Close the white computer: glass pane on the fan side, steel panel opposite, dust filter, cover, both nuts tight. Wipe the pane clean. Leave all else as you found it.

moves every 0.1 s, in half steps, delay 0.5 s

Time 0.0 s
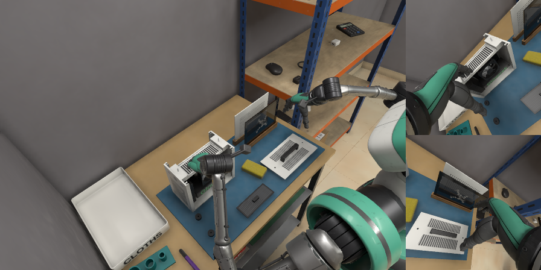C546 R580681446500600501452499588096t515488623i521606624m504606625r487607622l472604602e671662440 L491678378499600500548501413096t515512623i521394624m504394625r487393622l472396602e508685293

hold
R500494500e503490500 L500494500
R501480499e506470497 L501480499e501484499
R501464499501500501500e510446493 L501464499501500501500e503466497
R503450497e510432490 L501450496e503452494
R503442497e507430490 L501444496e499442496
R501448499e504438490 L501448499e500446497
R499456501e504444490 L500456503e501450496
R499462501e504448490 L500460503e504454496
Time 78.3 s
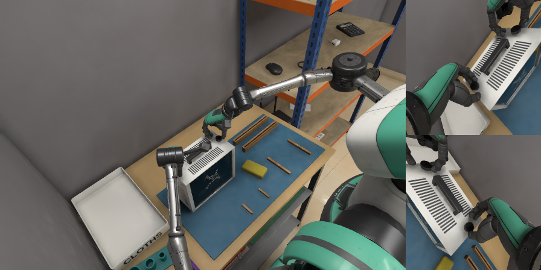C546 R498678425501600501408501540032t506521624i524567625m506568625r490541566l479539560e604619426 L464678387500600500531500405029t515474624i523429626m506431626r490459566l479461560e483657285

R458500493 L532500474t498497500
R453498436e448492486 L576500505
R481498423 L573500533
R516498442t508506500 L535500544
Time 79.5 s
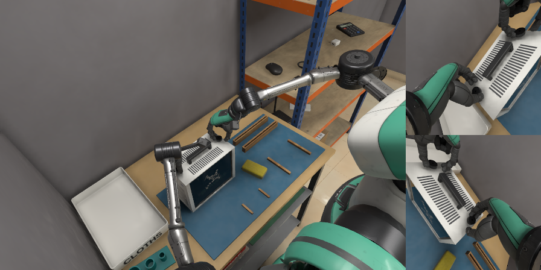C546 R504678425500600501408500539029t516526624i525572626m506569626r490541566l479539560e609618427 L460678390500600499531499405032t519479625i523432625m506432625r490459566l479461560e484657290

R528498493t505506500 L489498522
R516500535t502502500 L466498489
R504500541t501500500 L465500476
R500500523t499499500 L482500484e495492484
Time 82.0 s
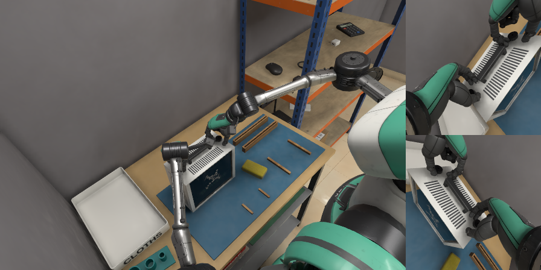C546 R501678419499600500408499540028t516526625i524568625m507571626r490541566l479539560e607619427 L466679392500600500530500405027t516475624i523432625m506432625r490459566l479461560e484657290

R524496458t509508500 L519498542
R545500527t503504499 L452498517
R541500571t501501500 L420500487
R512502574 L439500461
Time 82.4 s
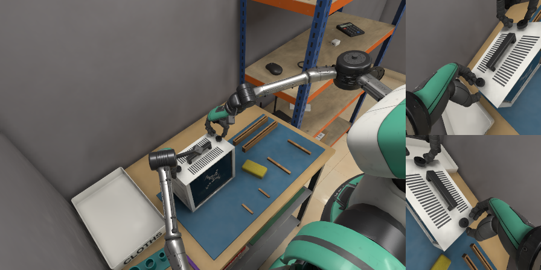C546 R499679427500600500408500540028t513525625i524568625m506568625r490541566l479539560e606618427 L461679386499600500530501405028t515474624i523430626m506432625r490459566l479461560e483657284

R478502539 L484500458t494494499
R455500473 L548500484t499498500
R459498429 L580500513e505510504
R490498427 L565500540
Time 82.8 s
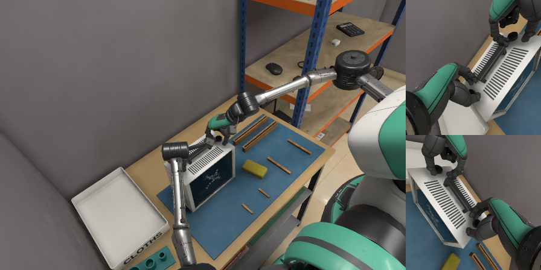C546 R501678419499600500408499540028t515526625i524568625m507571626r490541566l479539560e607618427 L466679392500600500530500405027t516475624i523432625m506432625r490459566l479461560e484657290

R523496457t508507499 L517498540
R543498525 L452496517
R542500570 L420500487
R513502575 L439500461
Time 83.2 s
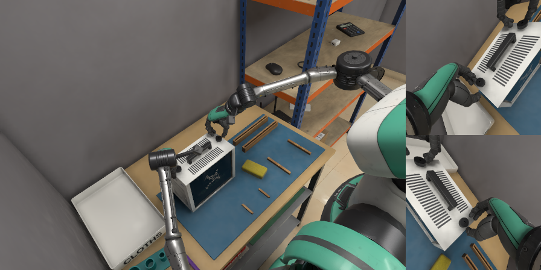C546 R499679427500600500408500540028t514525625i524568625m506568625r490541566l479539560e606619427 L461679386499600500530501405028t515474624i523430626m506432625r490459566l479461560e483657284

R477502540t499499500 L483500457
R454500475 L548502484
R459500429e452494486 L580500513
R493498427e478490493 L565498537
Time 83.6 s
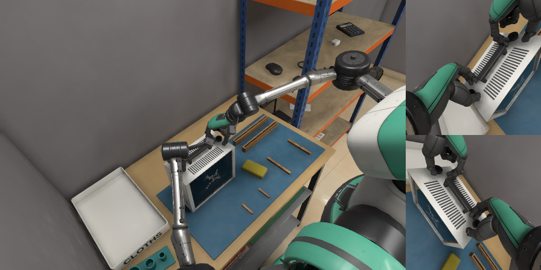C546 R501678419499600500408499540028t515526624i524568625m507571626r490541566l479539560e607618427 L465679392500600500530500405027t517475625i523432625m506432625r490459566l479461560e484657290

R524496458t509508500 L519498542
R545498524 L452496517
R542502570t501501500 L420502487
R513504575 L439500461
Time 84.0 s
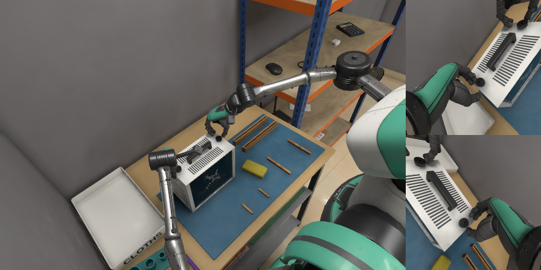C546 R499678427500600500408500540028t513525624i524568625m506568625r490541566l479539560e606619427 L461679386499600500530501405028t515474624i523430626m506432625r490459566l479461560e483657284

R482504544 L484498458t494494499
R473500492 L548500484
R487496460 L580500513t500499500
R501496463 L567500538t501500500
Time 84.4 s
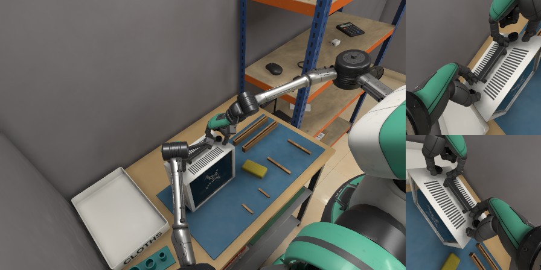C546 R501678418500600500408500540028t515525624i524568625m506568626r490541566l479539560e607618427 L467679393499600500530500405027t515474624i523432625m506432626r490459566l479461560e484657290

R503498482 L523498543
L479498514
L462500484
L468502476
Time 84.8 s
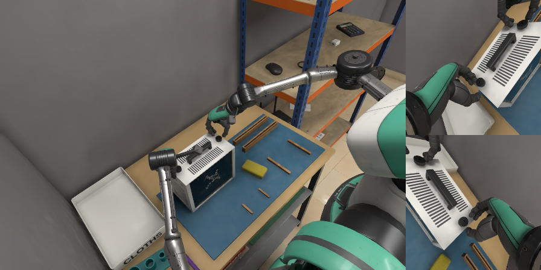C546 R501679429500600499408500540027t515526624i524568625m506568625r490541566l479539560e608618427 L459679386499600500530500405027t515474624i523432625m506432625r490459566l479461560e483657284

Lt499500500
L500498497
hold
hold
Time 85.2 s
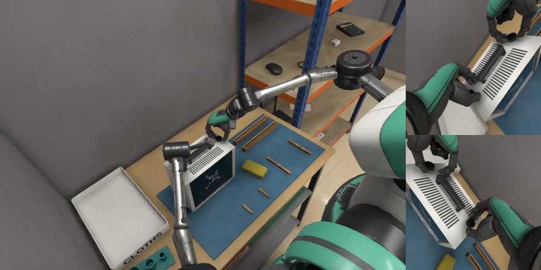C546 R501678423500600500408500540028t515525624i524568625m506568625r490541566l479539560e607618427 L467679392499600500530500405027t515474624i523432625m506432625r490459566l479461560e484657289

hold
hold
hold
hold
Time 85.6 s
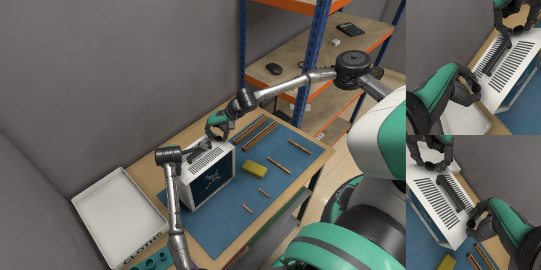C546 R500678423500600500408500540028t515525624i524568625m506568625r490541566l479539560e607618427 L463679389500600500530500405027t515474624i523432625m506432625r490459566l479461560e484657287

R521498516 L475500503
R533500530 L456502502500498497500
R512500534 L469500484
R475500516 L504500468
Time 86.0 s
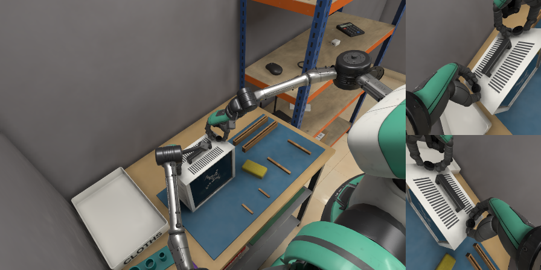C546 R501678423500600500408500540028t515525624i524568625m506568625r490541566l479539560e607618427 L463679389499600500530500405027t515474624i523432625m506432625r490459566l479461560e484657287

R453498469 L551498483
R456498426 L579500512
R490498427 L564500538
R526498459t507508500 L517500543
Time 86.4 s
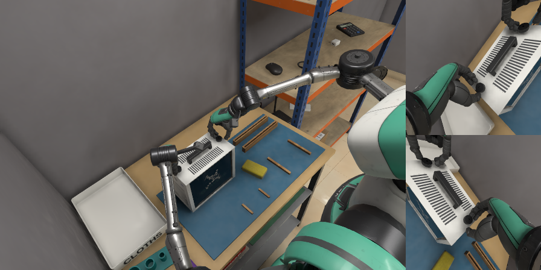C546 R503678425500600500408500540028t515525624i524568625m506568625r490541566l479539560e610618428 L460679389500600500530500405027t515475625i523432625m506432625r490459566l479461560e483656288

R548500526 L454498518
R542500570t500501500 L421500485
R512500574e519496505 L439500458
R478502539 L484500458502500501500t494494499e491496456
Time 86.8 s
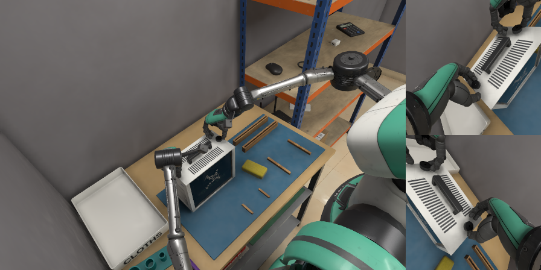C546 R498679425500600500409500540032t509521624i524568625m506568625r490541566l479539560e604619426 L463679387500600500531500405029t515475625i523428626m506432626r490459566l479461560e484658285

R454500475 L548500484
R459500429 L580498513t500499500
R492498428 L564498538
R524496458t509508500 L519500542
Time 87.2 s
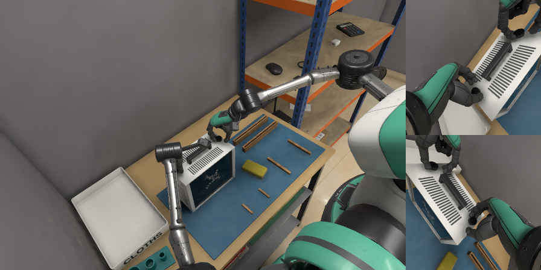C546 R503678423499600500408499540030t516526624i525572626m507570626r490541566l479539560e610618428 L461679391501600499531499405032t520480625i523432625m506432625r490459566l479461560e484657289

R546498525t503503500 L452498517
R542500570t500501500 L421500485
R512502574 L439500461
R477504540 L483498457
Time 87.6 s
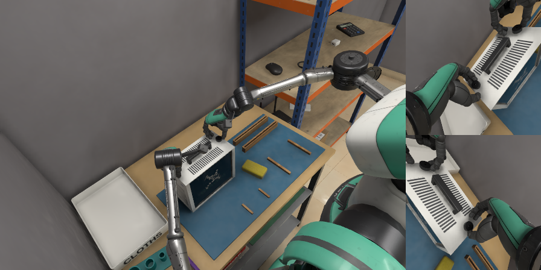C546 R498679423501600500408501540034t508519625i524568625m506568625r490541566l479539560e604618426 L465679388500600500531500405029t515474624i523430626m506430626r490459566l479461560e483657285

R454500475 L548500484t498498499
R459498429 L580500513
R491496426t502501500 L567500538
R524496458t509507500 L520500543
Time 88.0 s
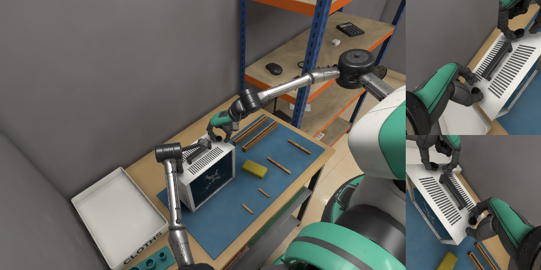C546 R503678423499600500408499540030t516526625i525572626m507571626r490541566l479539560e610618428 L461679391501600500531499405032t522480625i523432625m506432625r490459566l479461560e483656289

R545498527e546492512 L454498518
R542500570t500501500e549494512 L421500485
R512502574 L437500460
R479504541 L483498457t494494500
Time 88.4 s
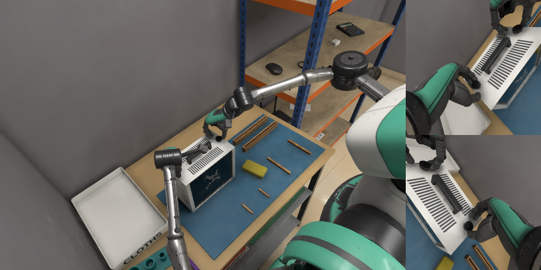C546 R498679423501600500409501540034t507519625i524568625m506568625r490541566l479539560e604618426 L465679388500600500531500405029t515474624i523430626m506430626r490459566l479461560e483657285

R454500475 L549500485t499498500
R459498429 L580498513
R491498426 L564500538
R523498453t510506500 L521498541
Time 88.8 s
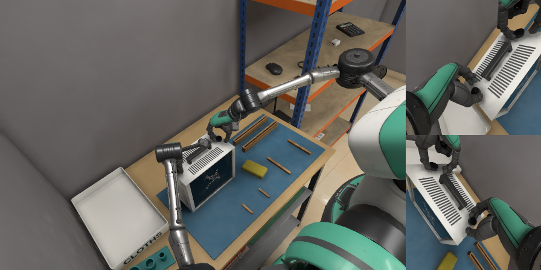C546 R502678421499600500408499540030t516526625i524568625m507573627r490541566l479539560e609617427 L464679392501600500531500405030t520478625i523432625m506432625r490459566l479461560e484656289

R544498521t508505499 L477498510
R542500570t503501500 L463500482
R512502577t501499500 L471500478
R483502545
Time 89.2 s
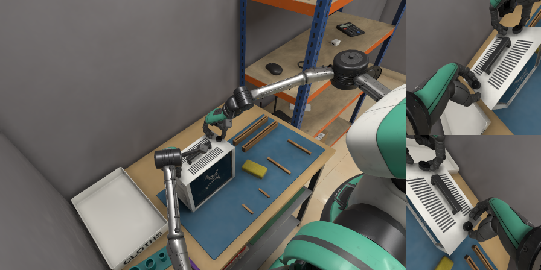C546 R498679423501600500409501541031t503521624i524568625m506568625r490541566l479539560e604617426 L465679388500600500531500405029t515474624i523430626m506430626r490459566l479461560e484658285

R476500492 L500498500
R490500460
R497498460
hold
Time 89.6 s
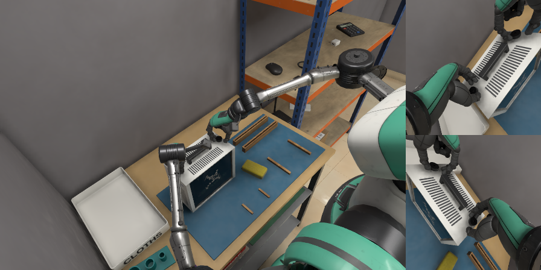C546 R503678423499600500408499540029t516527624i525571626m507570626r490541566l479539560e610617428 L465679390501600500531500405026t515474624i523433625m506432625r490459566l479461560e484657288

hold
L502500501
R502500501
hold
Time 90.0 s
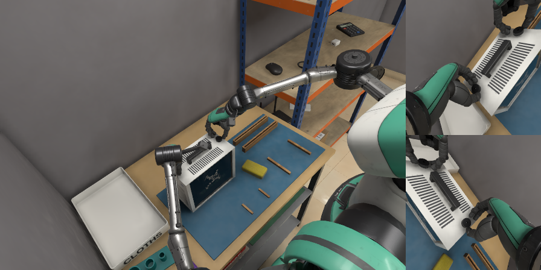C546 R501679425500600500408500540027t515526624i524568625m506568625r490541566l479539560e607618427 L463679389500600500531500405027t515474624i523433625m506432625r490459566l479461560e484657287

hold
hold
R500502500500484500500t500499500i500502500m500502500 L500502500500484500500t500502500i500498500m500498500
R503506500500468500500 L501504498499466502500
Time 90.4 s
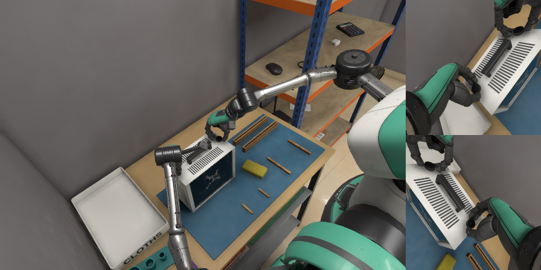C546 R501678423500600500408500540027t515525624i524568625m506568625r490541566l479539560e607618427 L463679389500600500531500405027t515474624i523433625m506432625r490459566l479461560e484657287

R503504500500458500500 L503504500499444502500t500501500
R503500500500456500500 L503500500499428502500
R500498500500470500500 L502500501499420502500
L500500500499422502500e512504544
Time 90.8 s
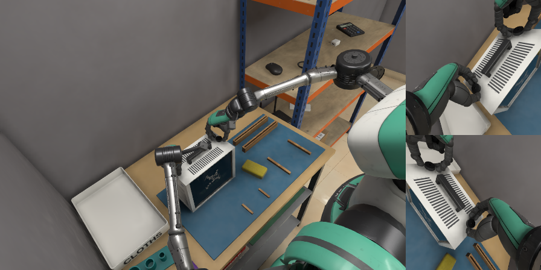C546 R501678423500600500408500540027t515525624i524568625m506568625r490541566l479539560e607618427 L463679389500600500531500405027t515474624i523433625m506432625r490459566l479461560e484657287

L500498500500448500500
hold
hold
Rt500502500i500497500m500497500 Lt500497500i500503500m500503500
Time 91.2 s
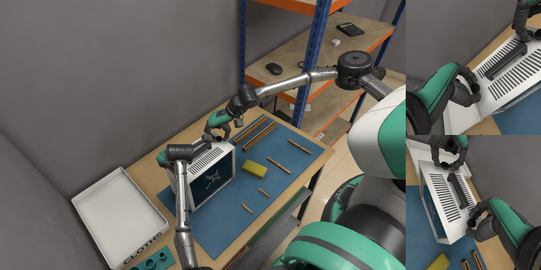C546 R501679423500600500401500515030t515525624i524570625m506569625r490541566l479539560e609619427 L463680389500600500562500421030t515476624i523431625m506430625r490459566l479461560e485659289

Rt500505500i500495500m500495500 Lt500495500i500505500m500505500
Ri500495500m500495500 Lt500495500i500505500m500505500
Rt500504500i500495500m500495500 Lt500495500i500505500m500505500
Rt500499500i500495500m500495500 L500500500t500501500i500505500m500505500
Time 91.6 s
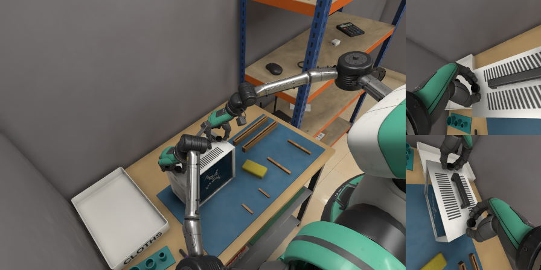C546 R501679423500600500400500510030t515525624i524570625m506569625r490541566l479539560e609620427 L463679389500600500586500450030t515476624i523431625m506430625r490459566l479461560e487660295

R500500500i500495500m500495500 Li500503500m500505500
Rt501506499i499497499m500497499 Lt501494499i500503499m500502499
Rt502519494i499493497m500493496r500500498l500500498 Lt502480494i499508497m500506496r500500497l500500498
Rt503530489i498489495m499489494r500500497 Lt503470489i498512495m499511494l501500497
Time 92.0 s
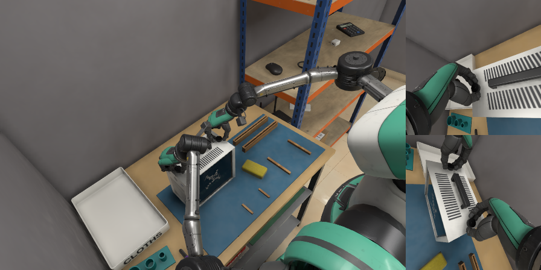C546 R501679423500600500400500510023t515528624i524565625m506565625r490541566l479539560e609620427 L463679389500600500586500449022t515472624i523435625m506435625r490459566l479461560e487660295

Rt503531488i498486495m499487493l501500497 Lt504468487i498515495m499513494r500500497
Rm499486493r500500497 Li497515494r500500497l501499497
Rt502526490i498487495m500487494r500500497l501501497
R500498500500502500500t501520493i498490497m500490496 L500498500500502500500r500500497l500500498
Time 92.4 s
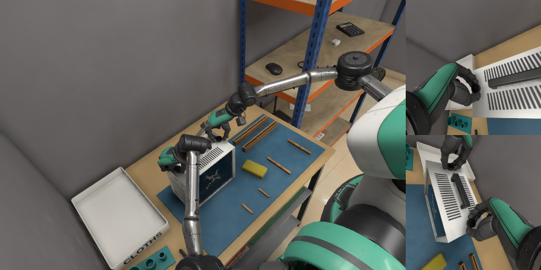C546 R501679423500600500400500510019t515527624i524561626m506561626r490541566l479539560e609620427 L463680389500600500586500449019t515473625i524438626m506439626r490459566l479461560e487660295

R500498500500514500500r499500497l500500498e496488499 L500498500500514500500r500500497l500500498
R500500500500528500500t501524491i497489496m499489495l500500498 L500500500500528500500
R500500500502536501500t501521493i498490497m499490496r500501497l500500498 L500498500500538500500i498516494r499499497l500499498
R500500500502538501500i498491497m500489495l500501498 L500498500500538500500
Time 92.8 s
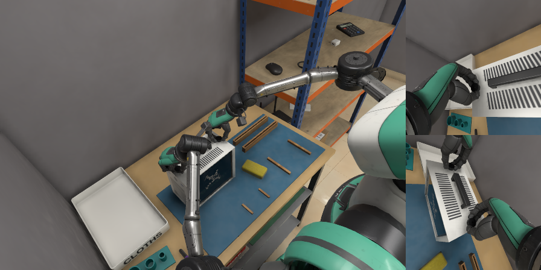C546 R501679423500600500401500510016t516531624i524561625m506561625r491541562l479539557e609620427 L464680389500600500586500449015t514469624i524438625m506440625r490460563l479460556e487660295

R500500503500540500500r500501498 L499500502500538500500
R500500503500540500500t505523492i498490496m500487494r499501499l500501499 L500498503500538500500t500471488m500511495r500499499l500499499
R500500503500540500500t507526490i498489496m499485493l500501499 L502498501500540500500
R502500504501538498500t509529488i498488495m498483492r500501499 L502498501503540500500t497471488m500509496r500499499l500499499
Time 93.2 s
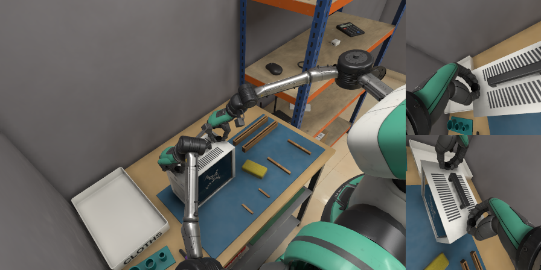C546 R501679422500600500402500519016t515531624i524561625m506562625r490540559l479540554e608618427 L464680389500600500581500441015t515469624i523438625m506440624r491460559l479460554e486660293

R502498504501538498500t510529488r500501499 L502500501501538498500
R502498504500540500500t511529488 L502498501500538500500
R502498504500540500500t512528489 L502498501500538500500t496471488m500510495r500499499
R502498504500540500500 L502498501500540500500
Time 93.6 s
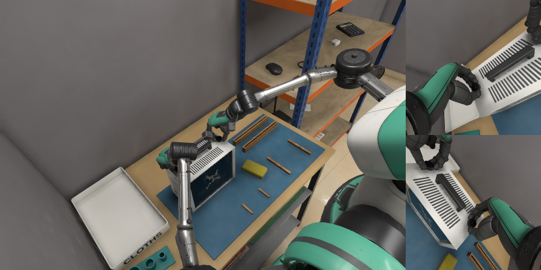C546 R501679422499600500411499545016t511531624i524559625m507563626r490542557l479541552e606617427 L463680389500600500562500422014t519469624i523438625m505442624r490459557l478459552e485659289

R502498504501540498500 L502498501500540500500t495472488
R502498504501540498500t513528488 L502498501500540500500
R502498504500540500500 L502498501500538500500t494472488
R502498504500540500500t514529488i496488495 L503498502500538500500
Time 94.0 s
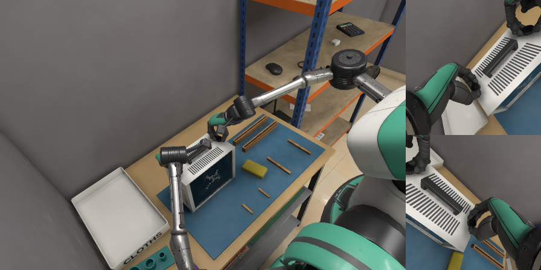C546 R501679422500600500424500565013t510532623i525559624m506562625r490542556l478542551e602616425 L463680389500600500542500409014t519468624i523437625m505441624r490458556l478458551e484657287

R502498504500540500500 L503498502500540500500t493472488
R502498504501540498500 L502498501501540498500
R502498504501540498500t516529487 L502498501500540500500t492472488
R505498504500538500500 L504498501500538500500
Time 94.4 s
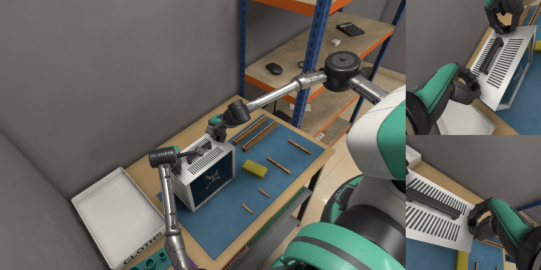C546 R501679422500600500447500585013t510532623i525558624m506562625r490543556l478542551e596616423 L463680389500600500512500401013t519468624i523437625m505441624r490457556l478458551e483656287

R505498504500526500500 L504498501500524500500t491472488m501509496
L504498501500510500500
Lt490472488
Rt517530487
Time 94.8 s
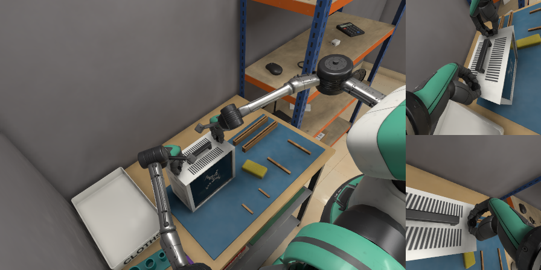C546 R501679422500600501471499596013t510532623i525558624m506562625r490543556l478542551e590617420 L463680389500600500486500401013t519468624i523437625m505442624r490457556l478458551e482655289

R503498500500500500500 Lt489472488
hold
hold
R503498502 Lt489471487i498517494
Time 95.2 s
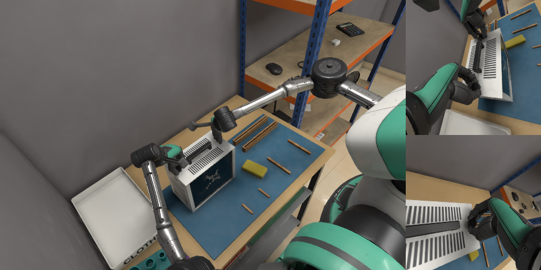C546 R500679422500600501488499599014t511532623i525558624m506562625r490543556l478542551e586617418 L463680389500600500469500405013t519468624i523437625m505442624r490457556l478458551e482654292

R503498500500500500500
hold
hold
hold
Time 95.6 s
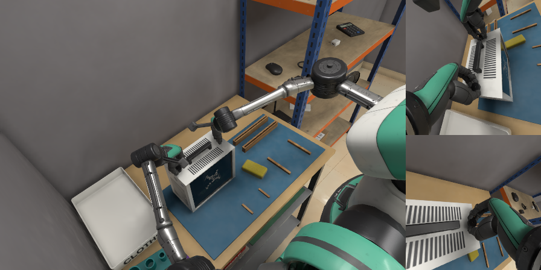C546 R500679422500600501487499599014t513531624i525558624m505562625r490543556l478542551e586617418 L463680389500600500469500405014t517468624i523437625m505441624r490457556l478458551e482653292

Rt514528488 Lt493473488i498515494
Rt508514496i498494498m500492497 Lt495487496i499507498m501504498
Rt500499500i500501500m500499500 Lt500501500i499500500m500500501
Rm500501500 Li499499500m500499500
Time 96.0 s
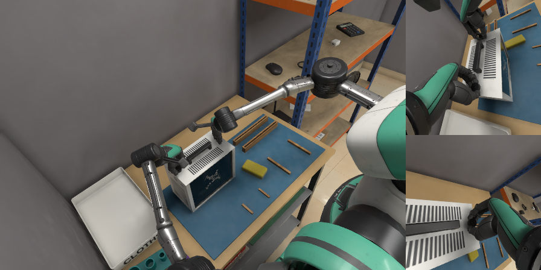C546 R501679422500600501486499599014t513531624i525558624m505562625r490543556l478542551e586617418 L463680389500600500469500405014t516469624i524438625m505441625r490457556l478458551e482653292

Rt501499500i500502500m500501500 L503500500500502500500t499501500i500498500m500498500
R503500500t501499500i500502500m500502500 Lt499501500i500498500m500497500
Rt501497500i500503500m500503500 Lt499502500i500497500m500496500
Rt502495500i500507500m500505499r500498503l501498502 Lt498504500i500496500m500492500r500501502l500500502
Ri499508500m500503499r500498506l501498505 Lm501492500r500502506l501502505
Rt502498501i498505501m501502500r500499505l501498505 Lm501496500r500501505l501504505
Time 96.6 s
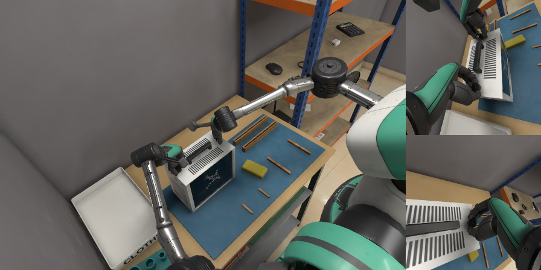C546 R500679422500600501487499599018t512529624i525560625m505564626r490543556l478542551e586617418 L463680389500600500469500405018t517471625i524436626m505440625r490457556l478458551e482653292

Rr500500503l500499503 Ll501502504
Rt501501500i499499500r500500502l500500502 Lr500502503l500500503
Ri500499500r500500502l500500502 L500498500r500502504l500500503
R500486503498502499500t501494500i500505500m500505500r500500502 L500484500t500505500i500494500m500495500l500500502
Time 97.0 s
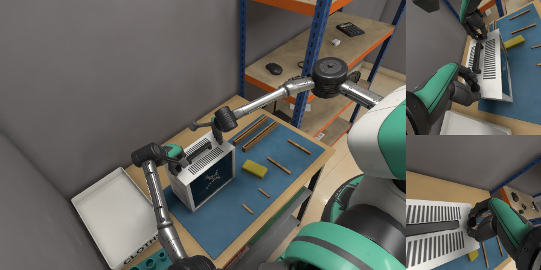C546 R501679422500600501487499599027t513525624i525566625m506568625r490541558l479540552e586617418 L464680389500600500468500405027t515474625i524432626m505433625r490458557l478458552e482654292

R504464505t500488500i500511500m500511500r500500502l500500502 L503462500t500511500i500489500m500489500r500500502
R512452514498496499500t500485500i500515500m500515500r500500502 L514450505t500515500i500485500m500485500r500499501
R525458524500488500500t500489500i500511500r500500502 L530454510499502502500t500513500i500488500m500488500
R541466539499478502500 L554466521500506503500
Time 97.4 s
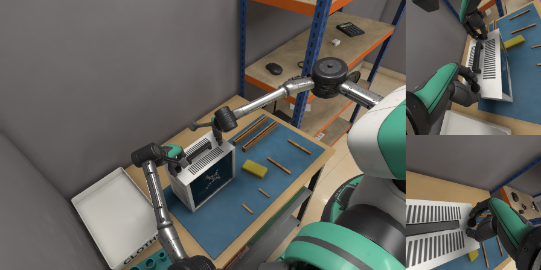C546 R501679422500600501487499599030t515525624i523569625m506569625r490541562l479539557e586617418 L464680389500600500468500405030t515476625i524431626m506431625r490460563l478461558e482654292

R551470552499472502500 L577476531502508504500
R560476560498466499500 L592486537502508504500
R564480564498464499500 L599490538502508504500
R568484566497464500500 L602498537502510504500
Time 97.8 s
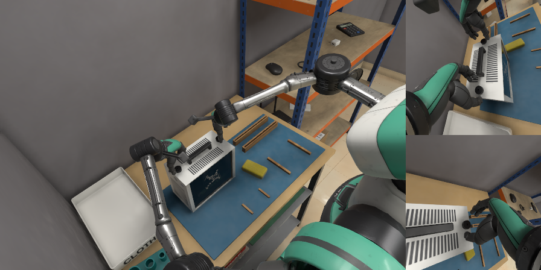C546 R502673424500600500486500599056t515512624i524582626m507582626r490541565l478539559e588615419 L465673389500600500468500405055t515488625i524418626m506418625r490460566l478461559e482652293

R569486565497464500500 L602506537502510504500
R564490561500466500500 L601520539502510504500
R556492555500468500500 L599530538502510504500
R545494544500474500500 L595542534502510504500
